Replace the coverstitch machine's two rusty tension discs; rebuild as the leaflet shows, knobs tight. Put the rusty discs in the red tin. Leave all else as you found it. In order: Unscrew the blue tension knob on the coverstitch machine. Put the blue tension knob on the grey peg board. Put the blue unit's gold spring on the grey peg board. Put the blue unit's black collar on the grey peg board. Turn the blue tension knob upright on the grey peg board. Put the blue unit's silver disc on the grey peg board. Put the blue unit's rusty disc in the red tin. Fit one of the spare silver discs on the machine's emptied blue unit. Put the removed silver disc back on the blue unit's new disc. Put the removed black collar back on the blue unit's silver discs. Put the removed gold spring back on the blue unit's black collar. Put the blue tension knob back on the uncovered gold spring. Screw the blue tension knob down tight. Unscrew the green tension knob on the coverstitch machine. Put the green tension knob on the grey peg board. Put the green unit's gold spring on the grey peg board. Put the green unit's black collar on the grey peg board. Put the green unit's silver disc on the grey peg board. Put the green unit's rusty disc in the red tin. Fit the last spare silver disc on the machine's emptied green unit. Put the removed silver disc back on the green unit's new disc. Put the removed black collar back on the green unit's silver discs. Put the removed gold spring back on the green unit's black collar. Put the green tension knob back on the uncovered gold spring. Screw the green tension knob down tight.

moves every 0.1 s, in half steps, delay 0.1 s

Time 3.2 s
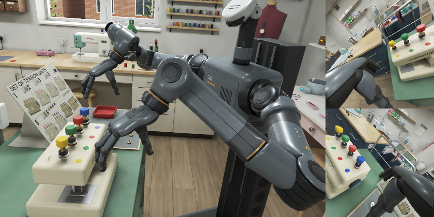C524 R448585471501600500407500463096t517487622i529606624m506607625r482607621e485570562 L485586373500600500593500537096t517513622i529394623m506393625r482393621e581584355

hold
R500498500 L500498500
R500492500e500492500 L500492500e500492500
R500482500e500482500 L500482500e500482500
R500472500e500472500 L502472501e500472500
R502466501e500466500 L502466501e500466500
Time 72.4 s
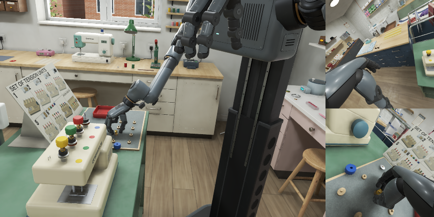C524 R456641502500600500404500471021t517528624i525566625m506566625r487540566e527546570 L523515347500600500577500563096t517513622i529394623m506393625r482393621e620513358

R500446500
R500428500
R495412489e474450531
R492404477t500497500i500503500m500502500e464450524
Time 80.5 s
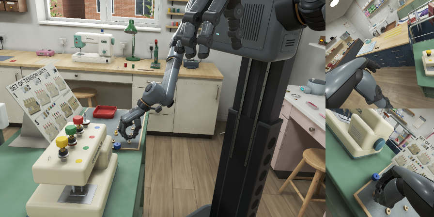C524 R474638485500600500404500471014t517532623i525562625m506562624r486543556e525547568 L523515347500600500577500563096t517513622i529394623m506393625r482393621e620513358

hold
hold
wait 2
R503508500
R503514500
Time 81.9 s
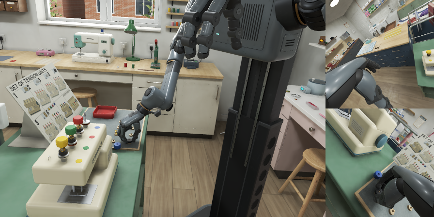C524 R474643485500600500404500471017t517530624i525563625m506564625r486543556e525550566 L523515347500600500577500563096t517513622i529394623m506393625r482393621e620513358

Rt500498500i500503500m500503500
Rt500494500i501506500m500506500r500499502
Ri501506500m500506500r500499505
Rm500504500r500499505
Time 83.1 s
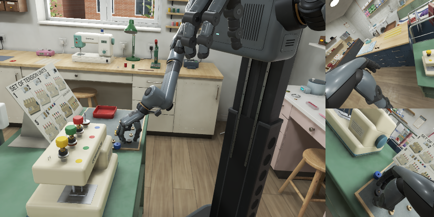C524 R474640486500600500404500471030t516524623i526571625m506571625r487540567e525549567 L523515347500600500577500563096t517513622i529394623m506393625r482393621e620513358

R498454499
R500460500e489480516
R500472500
R500484500
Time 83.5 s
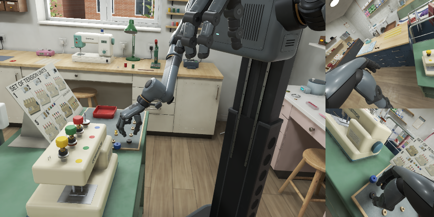C524 R474632486500600500404500471030t516524623i526571625m506571625r487540567e523545570 L523515347500600500577500563096t517513622i529394623m506393625r482393621e620513358

hold
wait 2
Rt500498500i500502500m500499500
Rt500491502i501510502m500491494
Rt500479502i502522502m500481479
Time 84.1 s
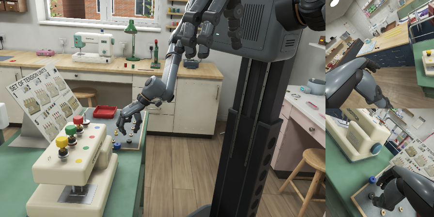C524 R474631486500600500404500471033t516521624i526574625m506568623r487540567e523545570 L523515347500600500577500563096t517513622i529394623m506393625r482393621e620513358

Rt500471499i502526500m500475462
Rt500473497i502524497m500484460
Rm500495476
Rt501491498m500498491
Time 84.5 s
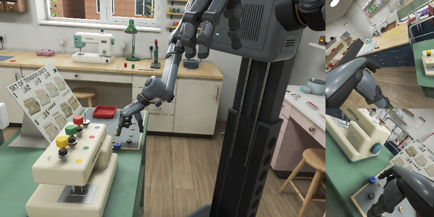C524 R474631486500600500404500471067t516490623i529604624m506545580r487540567e523545570 L523515347500600500577500563096t517513622i529394623m506393625r482393621e620513358

Rm500499495
hold
R498500499502500501500t500504501i500497501
R496500495507500505500t500509502i499491501
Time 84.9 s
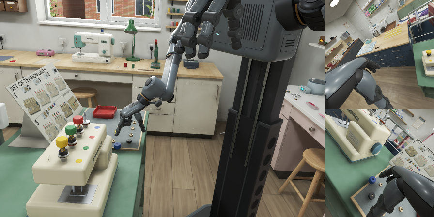C524 R474631485500600500404500471070t517488622i529605624m506544575r487540567e523545570 L523515347500600500577500563096t517513622i529394623m506393625r482393621e620513358

R493498493513498506500t500511501i499489501
R489496488518496510500t500513501i499489500
R485496482522496513500t500512500i499489500
R487498481526498516500t500512500i499488500
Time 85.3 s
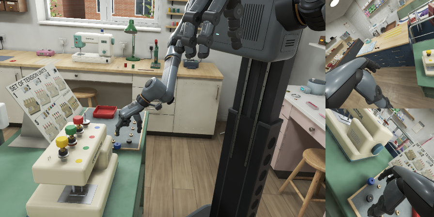C524 R471631483492599512405497468048t517503624i528590625m506544575r487540567e521549565 L523515347500600500577500563096t517513622i529394623m506393625r482393621e620513358

R487498481526498516500t500512500i499488500
R487498484524496514500t500512500i499489500
R487498484524496514500t500502500i500498500
R487498484524496514500t500497500i500499500e481520460
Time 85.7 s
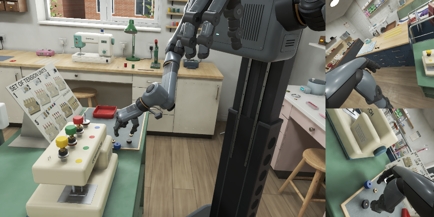C524 R468630480481594530407492465029t517515624i526577625m506544575r487540567e519555557 L523515347500600500577500563096t517513622i529394623m506393625r482393621e620513358

R487500484524496514500t499500500i500497500
R485500482523496516500
R487500481525496517500t500504500
R487502484525496517500t500505500
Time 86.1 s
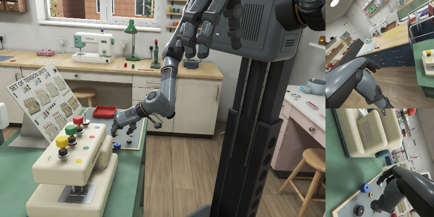C524 R464630477469584545409488461028t517515624i526575625m506544575r487540567e516559548 L523515347500600500577500563096t517513622i529394623m506393625r482393621e620513358

R490508486523496516500i500495499m500500499
R491516489523498516500t500501500i500499500m500501500
R495526489522498513500t500501500i500501500m500501500
R499532492518498513500m500500501
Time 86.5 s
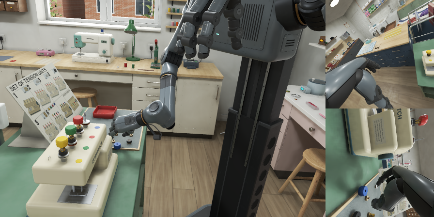C524 R462633475459571558411485456024t517518624i526573625m506544575r487540567e515563538 L523515347500600500577500563096t517513622i529394623m506393625r482393621e620513358

R501530496515500510500i500501500
R503518500
hold
hold
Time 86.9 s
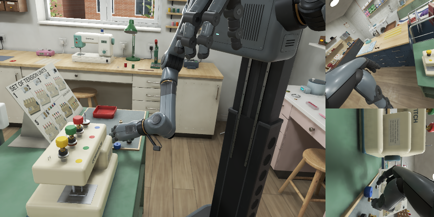C524 R462637475456564563412484455024t517518624i526574625m506544575r487540567e515564533 L523515347500600500577500563096t517513622i529394623m506393625r482393621e620513358

R499500502
hold
hold
hold
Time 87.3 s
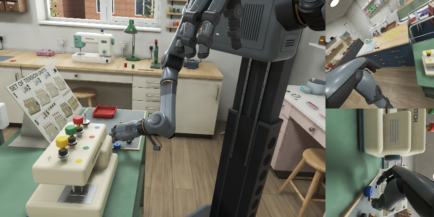C524 R462637475456565562412484455024t517518624i526574625m506544575r487540567e515564533 L523515347500600500577500563096t517513622i529394623m506393625r482393621e620513358

R502508501
R502518501
R502522501
R502522501
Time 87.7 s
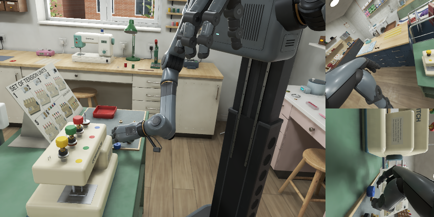C524 R462640475456565563412484455024t517518624i526574625m506544575r487540567e516565532 L523515347500600500577500563096t517513622i529394623m506393625r482393621e620513358

R502520501
R500516500
hold
R500502500
